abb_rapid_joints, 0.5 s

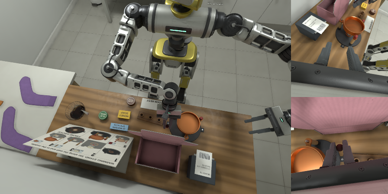R joints 75 13 -86 97 -136 83 77, 501 28 141, 54 7 -84, 13 -99 0, 16. L joints 43 78 -40 82 -47 77 -77, 454 374 229, 26 -77 -59, -95 -32 0, 38. Torso joints 452. Base. Camera 675 0 889, -38 -14 -91, -21 98 -6
T_ROB_R: MoveAbsJ [75.3,13.2,-86.5,96.8,-136.0,83.5,76.7], vmax, fine, tool0;
T_ROB_R: g_MoveTo 15.9;
T_ROB_L: MoveAbsJ [43.3,77.9,-39.9,81.6,-47.3,77.2,-77.0], vmax, fine, tool0;
T_ROB_L: g_MoveTo 37.7;
Set_torso [452.1];
Set_base [0.0,0.0,0.0];

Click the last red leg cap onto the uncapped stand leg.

T_ROB_R: MoveAbsJ [75.9,-6.7,-86.6,71.7,-135.9,78.2,71.0], vmax, fine, tool0;
T_ROB_R: g_MoveTo 0.0;
T_ROB_L: MoveAbsJ [43.3,77.9,-39.8,81.7,-47.3,77.1,-76.9], vmax, fine, tool0;
